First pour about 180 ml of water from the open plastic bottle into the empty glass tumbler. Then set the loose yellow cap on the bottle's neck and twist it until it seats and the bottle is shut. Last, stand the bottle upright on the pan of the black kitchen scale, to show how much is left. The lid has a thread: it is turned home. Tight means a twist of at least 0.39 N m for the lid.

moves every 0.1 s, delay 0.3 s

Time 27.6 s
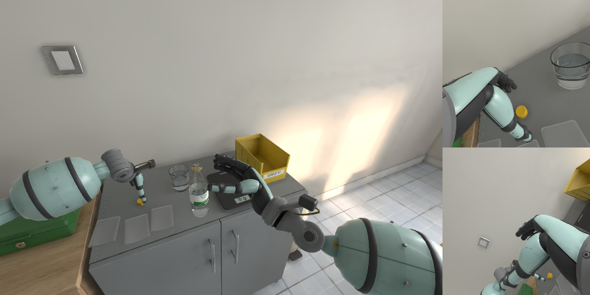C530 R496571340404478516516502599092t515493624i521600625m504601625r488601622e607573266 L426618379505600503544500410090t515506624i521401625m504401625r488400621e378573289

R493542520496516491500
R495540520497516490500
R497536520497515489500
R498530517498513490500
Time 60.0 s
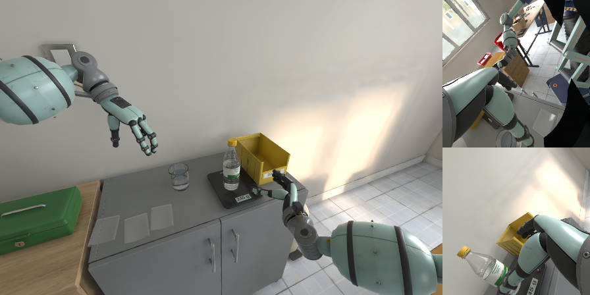C530 R536601370432510573573497568096t515488623i521606624m504607626r488607622e607568268 L439564362500600500404500529096t515512623i523397625m506394625r490460566e381536301

hold
hold
hold
hold
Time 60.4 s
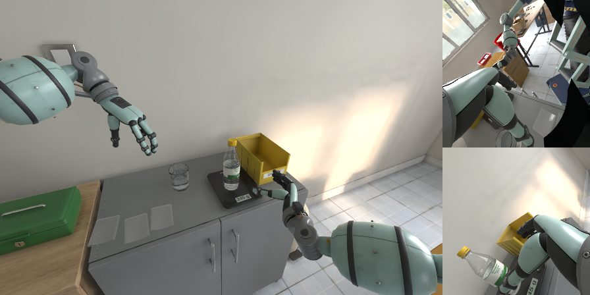C530 R536601370432510573573497568096t515488623i521606624m504607626r488607622e607568268 L439564362500600500404500529096t515512623i523397625m506394625r490460566e381536301

hold
hold
hold
hold
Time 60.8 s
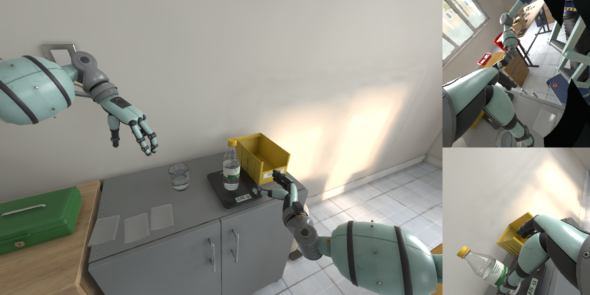C530 R536601370432510573573497568096t515488623i521606624m504607626r488607622e607568268 L439564362500600500404500529096t515512623i523397625m506394625r490460566e381536301

hold
hold
hold
hold
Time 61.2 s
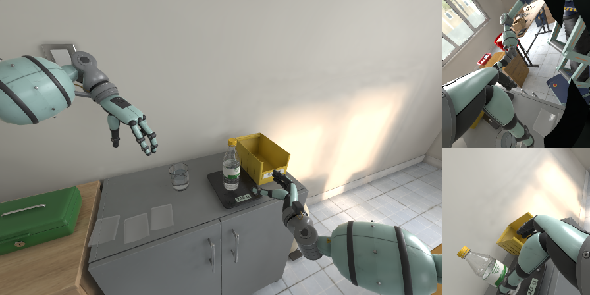C530 R536601370432510573573497568096t515488623i521606624m504607626r488607622e607568268 L439564362500600500404500529096t515512623i523397625m506394625r490460566e381536301

done
